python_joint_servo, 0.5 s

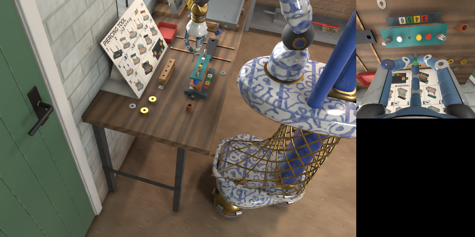R joints -9 22 -17 121 11 37 -71, 442 -36 944, 1 0 -100, 56 83 1, 9, tips 0 -13 146, 10 6 146, -11 6 146. Torso joints 573. Base. Camera 231 1048 1745, 15 -64 -75, -96 -29 5
arm.servo_j([-0.157, 0.392, -0.293, 2.120, 0.193, 0.645, -1.243])
arm.gripper.move(0.009)
arm.move_thumb(0.000, -0.013, 0.146)
arm.move_index(0.010, 0.006, 0.146)
arm.move_middle(-0.011, 0.006, 0.146)
torso.move(0.573)
base.move(0.000, 0.000, 0.000)

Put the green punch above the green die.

arm.servo_j([-0.110, 0.317, -0.293, 2.236, 0.159, 0.606, -1.350])
arm.gripper.move(0.000)
arm.move_thumb(0.000, -0.002, 0.141)
arm.move_index(-0.002, -0.001, 0.138)
arm.move_middle(0.001, -0.001, 0.139)
